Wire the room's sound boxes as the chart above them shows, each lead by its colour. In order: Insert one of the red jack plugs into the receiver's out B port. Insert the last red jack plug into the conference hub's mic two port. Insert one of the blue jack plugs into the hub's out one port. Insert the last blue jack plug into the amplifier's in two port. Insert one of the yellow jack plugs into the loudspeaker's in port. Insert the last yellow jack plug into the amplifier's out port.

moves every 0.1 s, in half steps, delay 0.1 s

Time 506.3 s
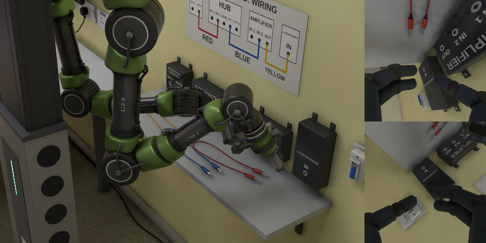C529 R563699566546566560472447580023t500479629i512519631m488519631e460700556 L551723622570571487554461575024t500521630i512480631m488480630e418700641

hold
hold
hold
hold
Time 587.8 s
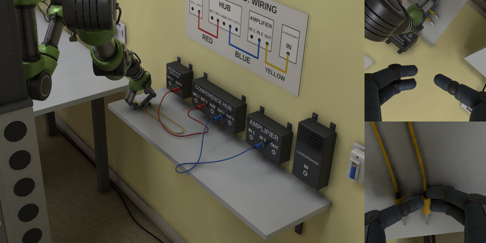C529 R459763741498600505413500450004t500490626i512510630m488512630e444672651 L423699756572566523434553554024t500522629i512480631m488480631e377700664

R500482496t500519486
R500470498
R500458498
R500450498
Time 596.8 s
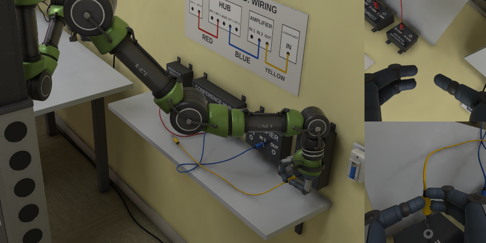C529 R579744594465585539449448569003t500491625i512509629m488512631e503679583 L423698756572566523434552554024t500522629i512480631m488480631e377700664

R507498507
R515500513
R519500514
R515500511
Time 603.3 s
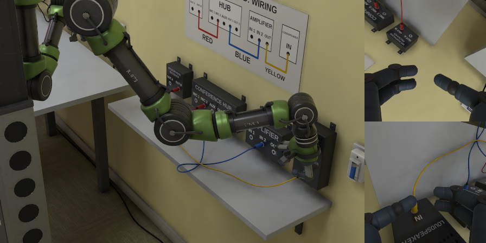C529 R576731594479587544437453562025t500479629i512520630m488520630e493686581 L423698756572566523434552554024t500522629i512480631m488480631e377700664

R396492596493456485500
R399496604495458484500
R399498604495458484500
R399496604495458484500
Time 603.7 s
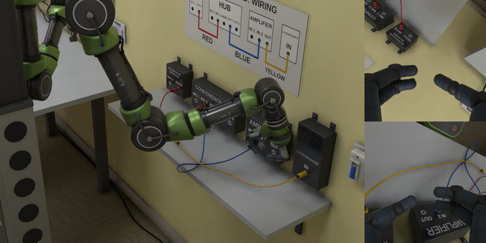C529 R559729609478591535419463546025t500479629i512520630m488520630e476695587 L423699756572566523434552554024t500522629i512480631m488480631e377700664

R401496602495458484500
R401496602495458484500
R401498602495458484500
R401498604493458485500
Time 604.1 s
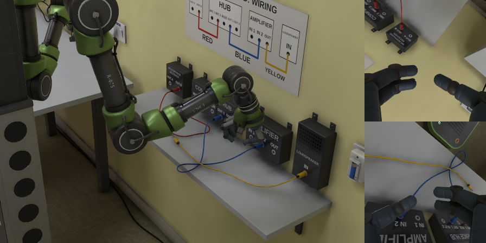C529 R542729627480595525407473525025t500479629i512520630m488520630e461699589 L423699756572566523434552554024t500522629i512480631m488480631e377700664

R401498604495458484500
R401498602495458484500
R401498602495460484500
R401496602494460482500
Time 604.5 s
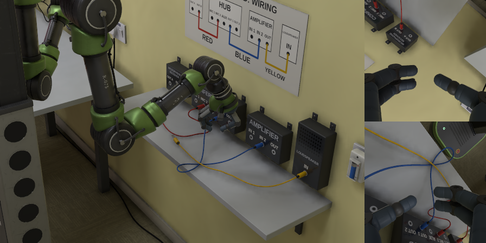C529 R527729642483597518402482505025t500479629i512520630m488520630e451700588 L423699756572566523434552554024t500522629i512480631m488480631e377700664

R401496602494458482500
R401496602495458484500
R403506599495458484500
R407520597495458484500
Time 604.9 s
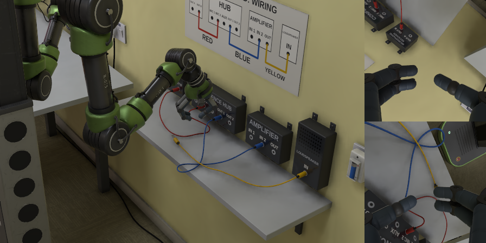C529 R508728662491599509403493478025t500479629i512520630m488520630e447701588 L423699756572566523434552554024t500522629i512480631m488480631e377700664

R423550577495464486500
R448586551497476492500
R474606522500486496500
R490600505
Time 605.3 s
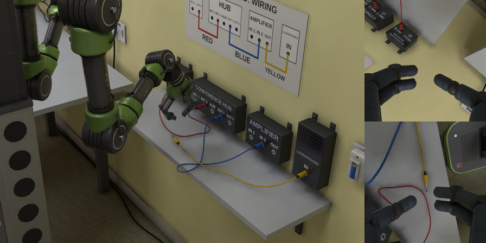C529 R496738674497600504408499460025t500479629i512520630m488520630e446701589 L423699756572566523434553554024t500522629i512480631m488480631e377700664

R498570498
R500538498
hold
hold
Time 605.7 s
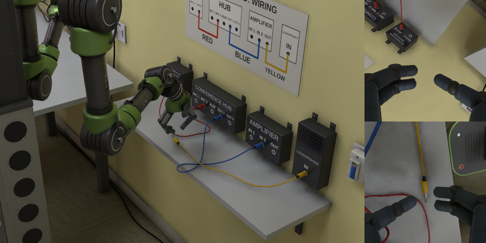C529 R496750675497600505409500459025t500479629i512520630m488520630e445701587 L423699756572566523434552554024t500522629i512480631m488480631e377700664

hold
hold
hold
R500498496
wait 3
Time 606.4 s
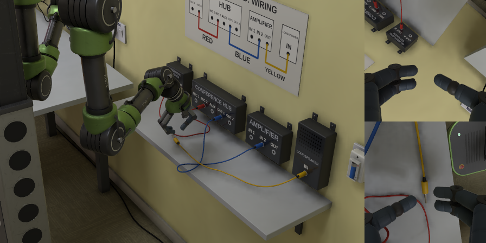C529 R496750674497600505409500459025t500479629i512520630m488520630e444701586 L423699756572566523434553554024t500522629i512480631m488480631e377700664

R500510498500502500500
R502522496
R502542496500504498500
R502554496498504498500
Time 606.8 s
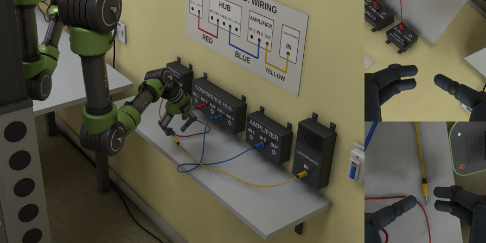C529 R496752674497600505409500459025t500479629i512520630m488520630e444701586 L423699756572566523434553554024t500522629i512480631m488480631e377700664

R500552498
R500542498500502500500
R498530498
R498522498
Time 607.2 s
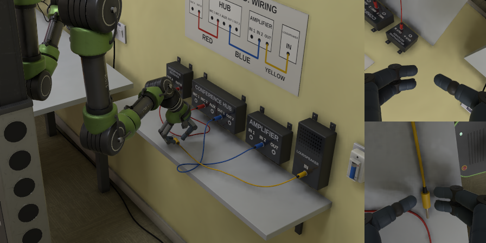C529 R496761674498600504408500461025t500479629i512520630m488520630e445701587 L423699756572566523434553554024t500522629i512480631m488480631e377700664

hold
hold
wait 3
R500502498t500505500i500496500m500495500
hold
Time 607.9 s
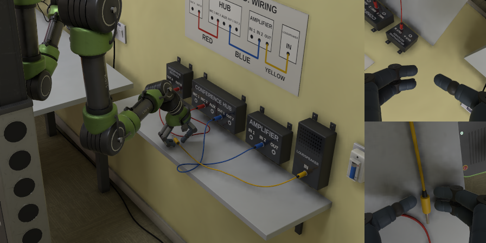C529 R496763674498600505408500461024t500479629i512520630m488520630e445701586 L423699756572566523434553554024t500522629i512480631m488480631e377700664

Ri500495500m500495500
R498502498t500504500i500495500m500495500
Rt500504500i500496500m500495500
Rt500504501i500495500m500495500
